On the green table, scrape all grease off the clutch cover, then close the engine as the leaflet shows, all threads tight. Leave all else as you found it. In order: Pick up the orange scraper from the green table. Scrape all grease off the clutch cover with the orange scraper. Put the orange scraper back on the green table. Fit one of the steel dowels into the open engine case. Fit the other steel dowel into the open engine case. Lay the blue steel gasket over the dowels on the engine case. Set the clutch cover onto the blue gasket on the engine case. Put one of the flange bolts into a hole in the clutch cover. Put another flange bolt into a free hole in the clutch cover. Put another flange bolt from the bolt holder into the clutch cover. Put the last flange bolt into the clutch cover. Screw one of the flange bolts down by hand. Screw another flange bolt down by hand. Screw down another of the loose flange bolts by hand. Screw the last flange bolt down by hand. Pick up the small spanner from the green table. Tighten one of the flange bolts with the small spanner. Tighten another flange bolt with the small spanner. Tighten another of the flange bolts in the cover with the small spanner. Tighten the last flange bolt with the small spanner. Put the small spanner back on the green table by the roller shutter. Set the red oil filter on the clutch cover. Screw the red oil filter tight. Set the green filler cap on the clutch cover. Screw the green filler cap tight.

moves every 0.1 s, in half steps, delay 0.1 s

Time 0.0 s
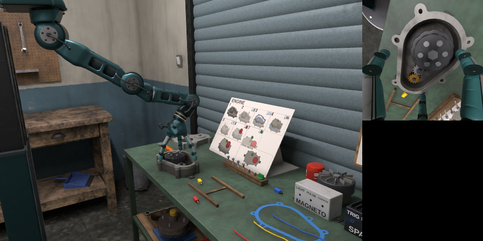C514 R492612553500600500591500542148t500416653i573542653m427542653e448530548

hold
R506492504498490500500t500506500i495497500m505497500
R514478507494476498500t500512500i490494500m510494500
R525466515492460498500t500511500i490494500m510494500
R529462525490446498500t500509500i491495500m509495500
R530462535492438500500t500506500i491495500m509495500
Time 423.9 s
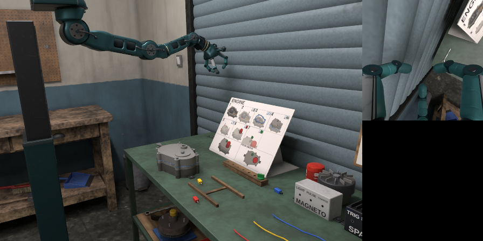C514 R552531662539590519413543475050t500467638i529517638m471516637e459498610

hold
hold
hold
hold
R500502502
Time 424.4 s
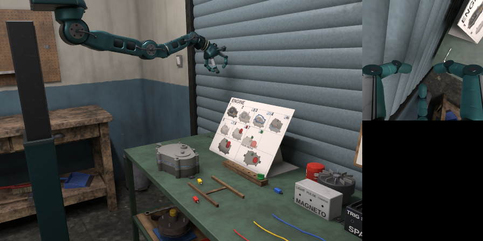C514 R552531661539590520413543475050t500467638i529517638m471516637e459498611

hold
hold
hold
B500500500
R500506500e500506500
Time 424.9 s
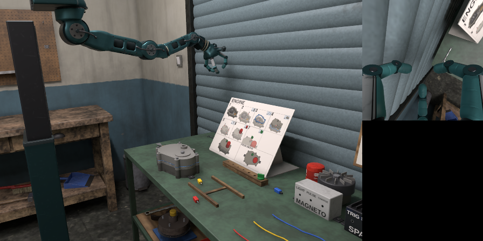C514 R552531661539590520413543475050t500467638i529517638m471516637e459498611

R500514500e500514500
R500522500e500522500
R500528500e500530500
R500536500e500536500
R500542500e500540500
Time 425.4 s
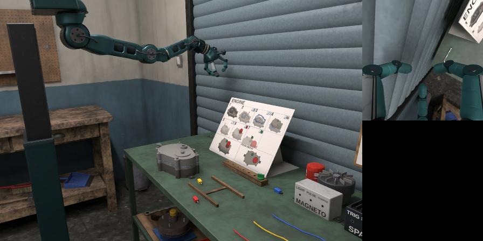C514 R552536661539590520413543475050t500467638i529517638m471516637e459502611

R500548500e500542500
R500550500e500542500
R500544500e500540500
R500538500e500538500
R500534500e500538500
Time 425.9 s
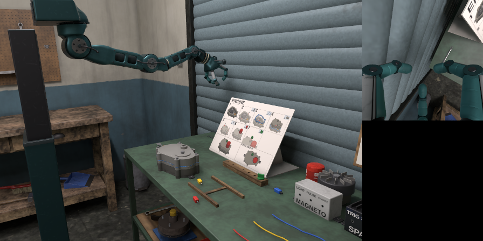C514 R552549661539590520413543475050t500467638i529517638m471516637e459513611

R500540500e500542500
R500542500e500544500
R500544500e500544500
R500544500e500544500
R500544500e500544500
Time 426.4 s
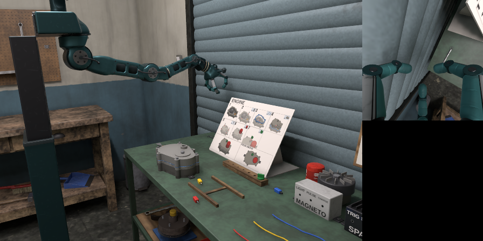C514 R552560661539590520413543475050t500467638i529517638m471516637e459525611

R500546500e500544500
R500542500e500544500
R500542500e500544500
R500544500e500544500
R500542500e500544500
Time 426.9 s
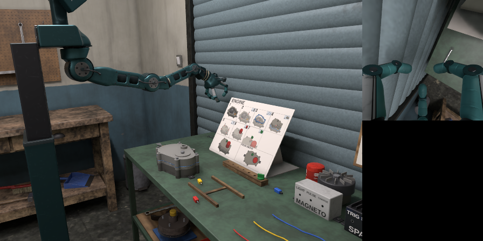C514 R552572661539590520413543475050t500467638i529517638m471516637e459537611

R500544500e500544500
R500546500e500546500
R500546500e500546500
R500544500e500546500
R500544500e500546500
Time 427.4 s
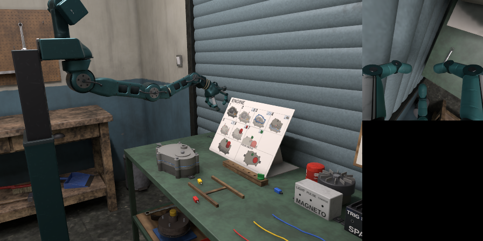C514 R552584661539590520413543475050t500467638i529517638m471516637e459549611

R500546500e500546500
R500544500e500546500
R500544500e500546500
R500544500e500546500
R500546500e500546500
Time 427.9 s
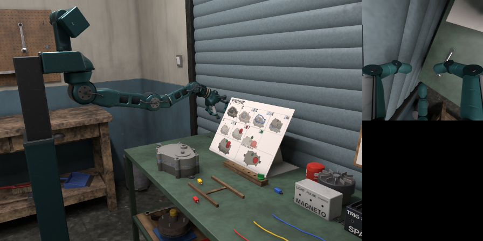C514 R552597661539590520413543475050t500467638i529517638m471516637e459561611

R500546500e500546500
R500546500e500546500
R500544500e500546500
R500542500e500544500
R500536500e500542500
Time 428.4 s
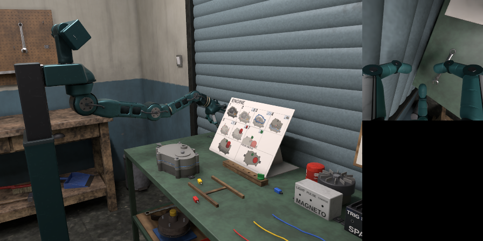C514 R552609661539590520413543475050t500467638i529517638m471516637e459574611

R500528500e500534500
R500518500e500522500
R500512500e500512498
hold
hold
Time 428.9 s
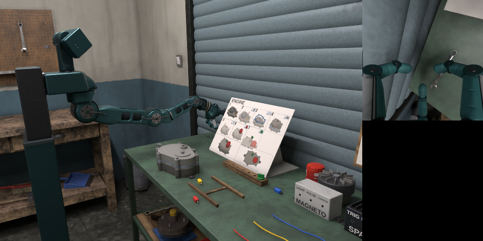C514 R552615661539590520413543475050t500467638i529517638m471516637e459581611

hold
hold
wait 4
R498514504496500496500
R498528508492498490500
R500542510489498489500
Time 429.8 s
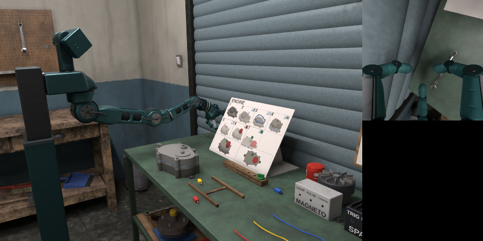C514 R552616661540590519414543475050t500467638i529517638m471516637e459582611

R502546510489498487500
R500538508492498490500
R498528504
R500518500
R500514498
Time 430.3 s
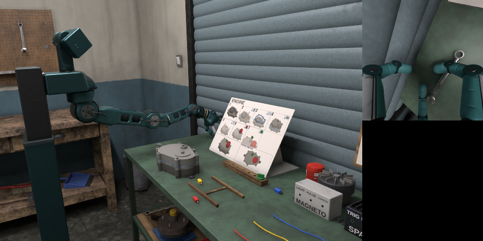C514 R552626663547587513418548469050t500467638i529517638m471516637e456585613

R494508496500502504500
R486504497498502508500
R480504495496500510500
R474504493495500512500
R470504491495500516500
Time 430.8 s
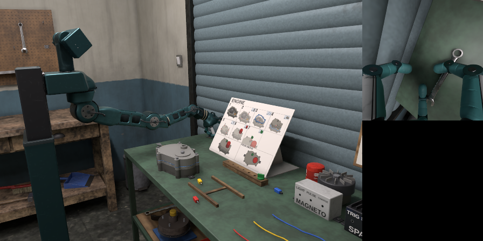C514 R550628663543590511416544469049t500467638i529517638m472516637e456587613

R467504490493500518500
R465502488493500520500m499501501
R463502490493502520500
R463504490493502520500
R463504490495500520500
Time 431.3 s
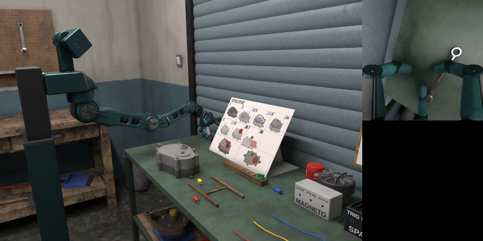C514 R540628660527596506409528468050t500467638i529517638m471516638e455588613

R463504490495500518500
R467504490495500518500
R472502491495500516500
R478502493495500512500
R482502497496500508500
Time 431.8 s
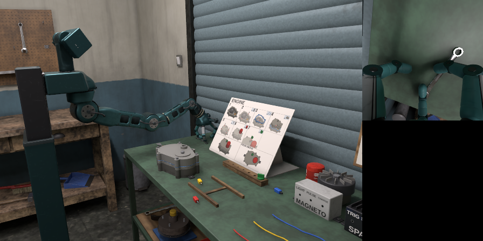C514 R531629657511599501406511467050t500467638i529517638m471517638e455588613

R488500497498500506500
R496496498498500504500
R504490502
R504476502
R502466500500504500500
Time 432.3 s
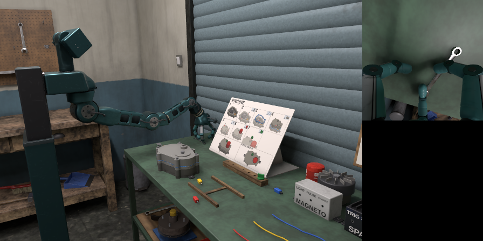C514 R528629657506600499406505467050t500467638i529517638m471517638e456586614

R502466492502514500500
R499470484502524502500
R499478478502532502500
R499484476502536502500
R499488476500536502500
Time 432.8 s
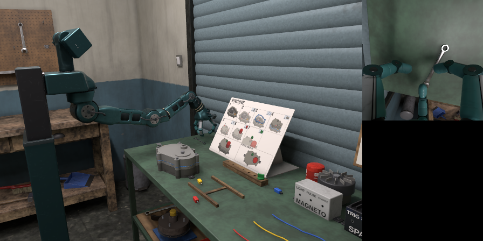C514 R528620653505600500401505486050t500467638i529517638m471517638e456583614

R499486476500536502500
R499486476500538502500
R499486474500538502500
R497484474500536502500
R497486474500536502500
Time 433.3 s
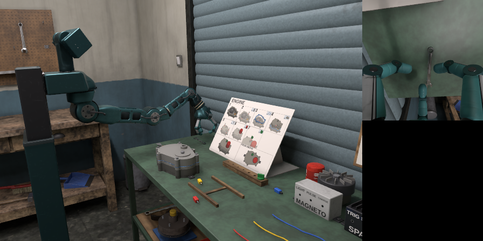C514 R528617647503600500402503521050t500467638i529517638m471517638e457580614

R499486476500536502500
R499486476500536502500
R499486474500536502500
R499486476500536504500
R497486480500532504500
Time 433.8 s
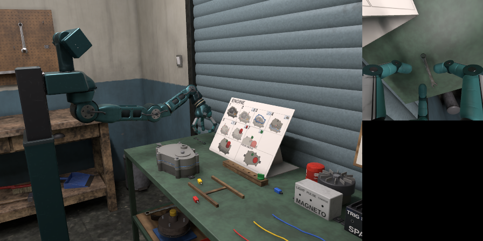C514 R527613640501600500415501552050t500467638i529517638m471517638e459573614

R497490482500524502500
R500496490500514500500
hold
hold
hold
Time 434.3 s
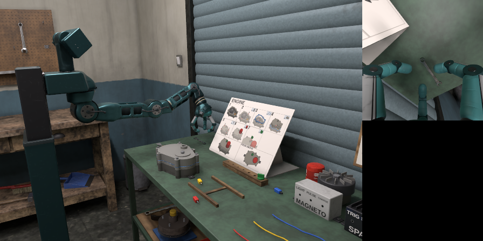C514 R527611637500600500424500565050t500467638i529517638m471517638e460571613

hold
Rt500505498i496498498m504497498
hold
Rt500501500i499500500m501500500
Rt500502498i496498497m504498497
Rt500498500i498499500m501499500
Ri497498499m503498499
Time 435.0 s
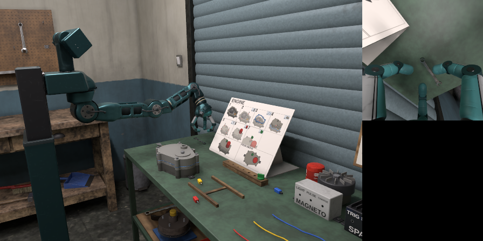C514 R527611637500600500424500565041t500471636i525514636m475514636e460571613

Rt500501501i500500501m500500501
hold
hold
hold
R494512504500498500500
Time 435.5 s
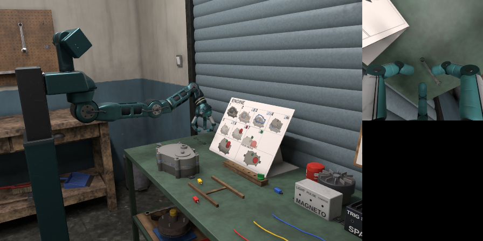C514 R527611637500600500424500565039t500472637i524514636m476514636e460571613

R488528509500496500500
R483540513500496500500
R481546515500496500500
R483548515500494500500
R485548513
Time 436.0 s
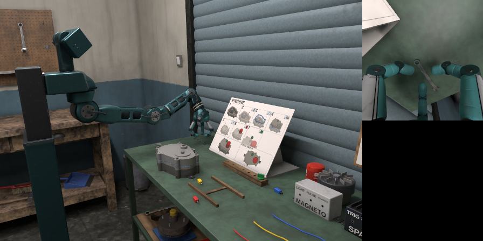C514 R523622640500600500421500562039t500472637i524514636m476514636e457582614

R490540508500498500500
R496532504
R500522500
R500514502
R500506510
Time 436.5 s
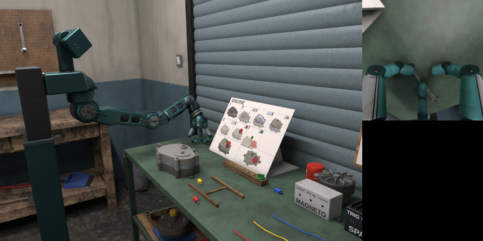C514 R522629641500600500421500561039t500472636i524514636m476514636e455586614

R501506520t500499501
R503504526
R503504528
R503504526t500498502
R499504520
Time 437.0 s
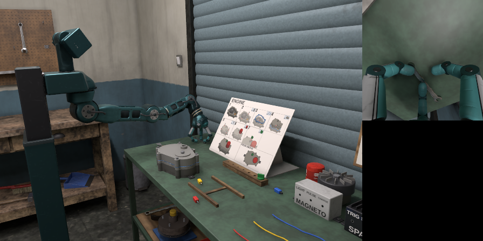C514 R522629647501600500421501561039t500473635i524514636m476514636e456578617

R499504512
hold
hold
Rt500498502
hold
R496506498
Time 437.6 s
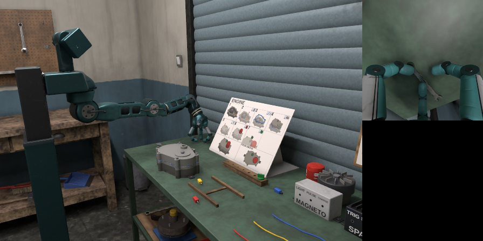C514 R522629649501600500421501561039t500472636i524514636m476514636e456571619

R490508494
R486508491t500499502
R485508489
R490500492
R496490494
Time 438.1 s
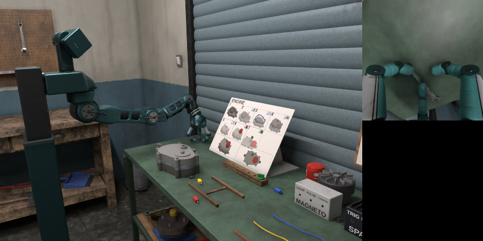C514 R520629647501600500421501561039t500472636i524514636m476514636e454581618

R506474494t500499502
R517458487500500502500t500501500
R529456479500498502500t500501498
R535466472500498502500t500501498
R525482481
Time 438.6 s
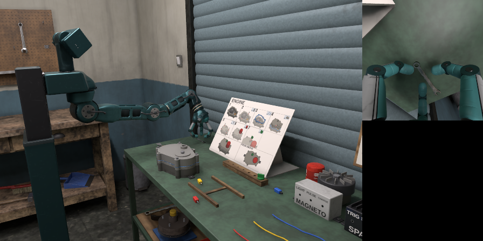C514 R524621644500600500420500560040t500471637i524514636m476514636e457575616

hold
hold
hold
hold
hold
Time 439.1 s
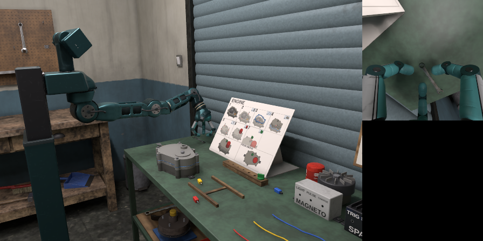C514 R526619642499600500420499560039t500472636i524514636m476514636e459570615

R502512502500498498500
R502526506
R502536506502498498500
R502538506502498496500
R502536502
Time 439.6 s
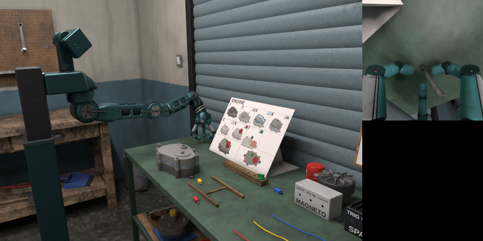C514 R527626643501600501419501559039t500472636i524514636m476514636e458575615

R502526502
R500520500
R500512500
R500508500
hold
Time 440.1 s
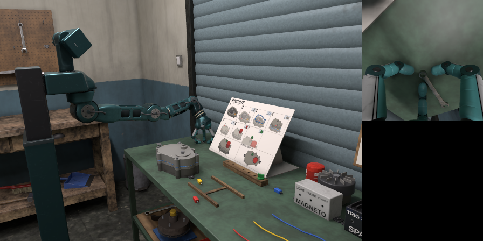C514 R527630643502600501419501559039t500472636i524514636m476514636e458576615

hold
Rt500505500i497498501m504498500
R500504500
Rm504498500
Rt500503500i496498500m504498500
Rt500503500m504498500
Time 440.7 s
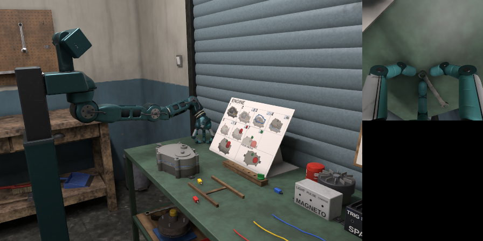C514 R527630643502600501419501559031t500476636i521512636m480512636e458576615

R502502500i496498501m504498500
Rt500503500i497498501m504498500
R500502500t500503501i497498501m504498501
Rt500504500i496498500m504498500
Rt500504500i499499500m504498500
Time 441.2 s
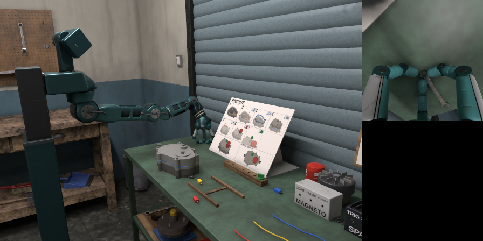C514 R527630643502600501419501559020t500481637i516509636m485509637e458576615

Rt500504500i501500500m505497500
Rt500504500
Rt500504500m505497500
Rt500504500m505497500
Rt500499500m505497500
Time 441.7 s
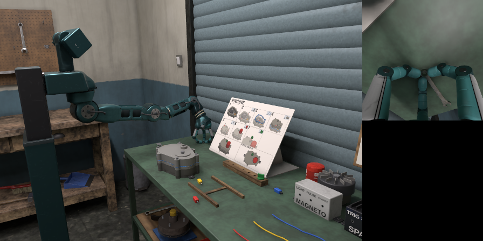C514 R527630643502600501419501559014t500487637i517510636m489506637e458576615

Rm505497500
Rm505497499
Rt500504498i496498498m504498497
Rt500510494i488493492m510494490
R500502500t500514490i482489486m516491483
R500502500t500512491i480489485m517490484
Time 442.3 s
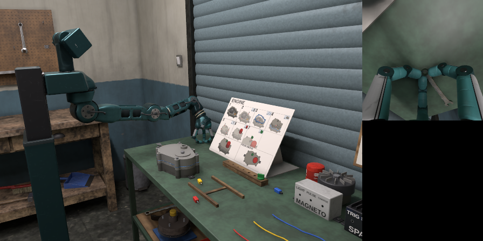C514 R527630643502600501419501559010t500489635i518510636m494504636e458576615

Rt500511493i482490487m515492487
Rt500508494i485492490m511494490
Rm512494490
Rt500509494i484491489m512493489
Rt500510492i482490487m514492487
Rt500511491i481489485m516491485
Rt500512491i480489485
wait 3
R500496500e500498500
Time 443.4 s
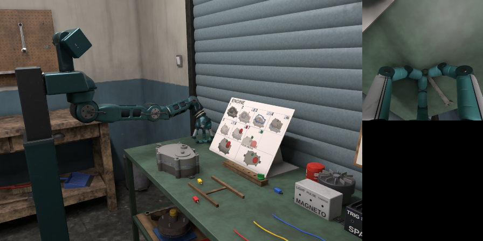C514 R527630643502600501419501559009t500489635i518510636m494504636e458576615

R500488500e500488500
R500478500t500511492i481490486m515492487e500478500
R500468500t500508494i485492489m512494490e500470500
R500462500i485492489m512494490e500466500
R500456500m512494490e500462500
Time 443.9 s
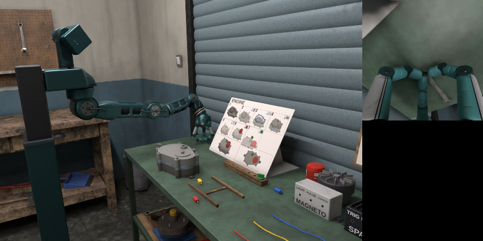C514 R527626643502600501419501559009t500489635i518510636m494504636e458572615

R500450500m512495489e500458500
R500452500i485492489m512495489e500458500
R500458500m512495489e500462500
R500466500m512495490e500466500
R500470500m512495490e500470498
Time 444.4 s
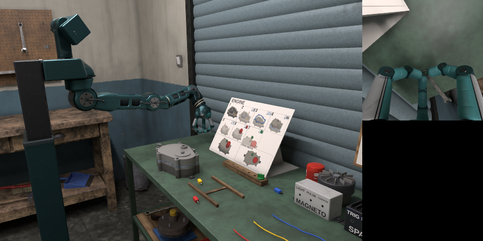C514 R527614643502600501419501559009t500489635i518510636m494504636e458561615

R500470500i485492489m512495489e500468498
R500468500i485492489m512495489e500466498
R500468498i485492489m512495489e500466498
R500464498i485492490m512495490e500464498
R500458500i485492490m512495490e500460500
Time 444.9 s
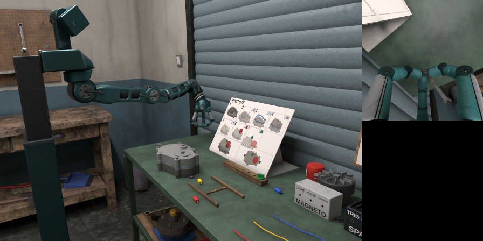C514 R527605643502600501419501559009t500489635i518510636m494504636e458552615

R498462500i484492489m512495489e500462500
R498460500i484492489m512495489e500460500
R500456500i484492489m512495489e500456500
R500456500i484492489m512495490e500456500
R500456500i484492489m512495490e500456500
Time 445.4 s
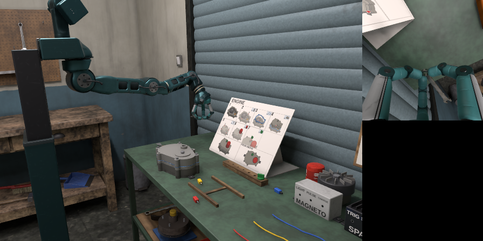C514 R527594643502600501419501559009t500489635i518510636m494504636e458541615

R500458500i484492489m512495489e500458500
R500460500i484492489m512495489e500460500
R500462500i484492489m512495489e500460500
R500460500i484492489m512495490e500460500
R500460500i484492489m512496490e500460500
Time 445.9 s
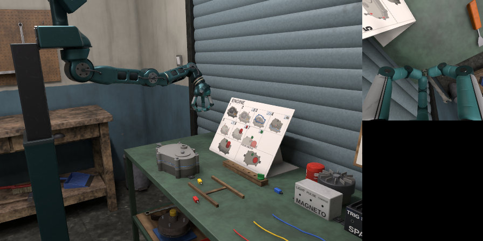C514 R527583643502600501419501559009t500489635i518510636m494504636e458530615

R500462500i484492489m512496489e500462500
R500462500i484492489m512496489e500464500
R500466500i484492489m512496490e500466498
R500466500i484492489m512496490e500466498
R498466498i484492489m512496490e500466498
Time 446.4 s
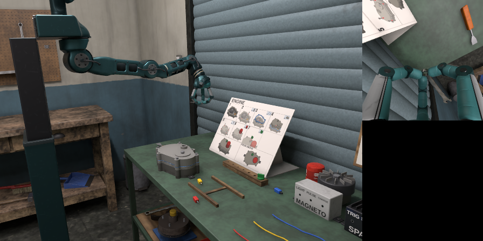C514 R527573643502600501419501559009t500489635i518510636m494504636e458520615

R500458500i484492489m512496490e500460500
R500462500i484492489m512496490e500462500
R500462500i484492489m512496490e500462500
R500462500i484492489m513496490e500462498
R500462500i484493489m513496490e500462500
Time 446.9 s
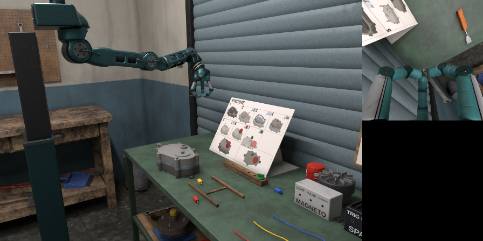C514 R527563643502600501419501559009t500489635i518510636m494504636e458510615

R500462500i484493489m513496490e500462500
R500464500i484493489m513496489e500464500
R500466500i484493489m513496490e500466498
R498466500i484493489m513496490e500466498
R500466500i484493489m513496490e500462498
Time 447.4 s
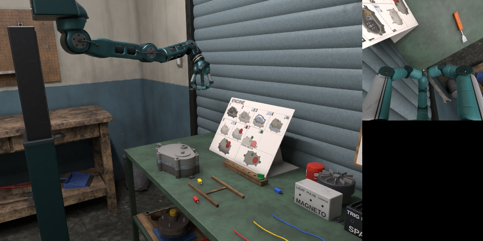C514 R527552643502600501419501559009t500489635i518510636m494504636e458498615

R500470500i484493489m513496490e500462498
R500476498i484493489m513496490e500470498
R500484500i484493489m513496490e500480498
Ri484493489m513496490
Ri484493489m513497490
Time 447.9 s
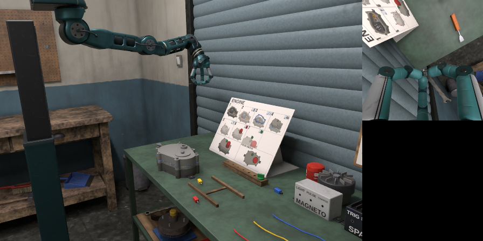C514 R527547643502600501419501559009t500489635i518510636m494504636e458492615

Rt500508495i484493489m513497490
Ri484493489m513497490
Ri484493489m513497490
Ri484493489m513497490
R498496498502506502500i484493489m513497490
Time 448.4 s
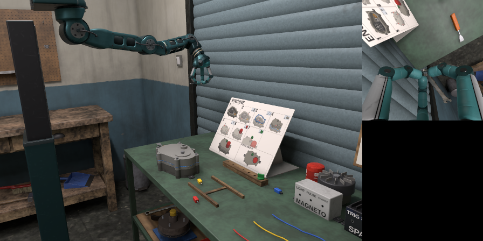C514 R527546643502600501419501559009t500489635i518510636m494504636e458492615

R498496496506512502500i484493489m513497490
R496502496508522502500i484493489m513497490
R494510494510530502500i484493489m513497490
R494510494510534502500i484493489m513497490
R492516492510536504500i484493489m513497490
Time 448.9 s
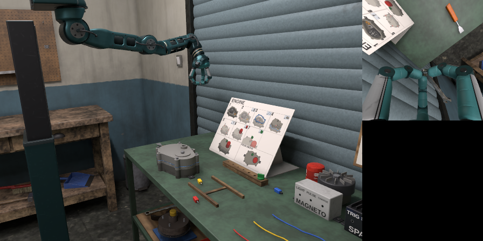C514 R526547643501600507431496572009t500489636i518510636m494504636e459492614

R490518494510536504500i484493489m513497490
R488522493508536504500i484493489m513497490
R488524491506536504500t500509493i482492487m515496487
R488526491506536504500i482492487m515496487
R486528491506536504500i482492487m515496488
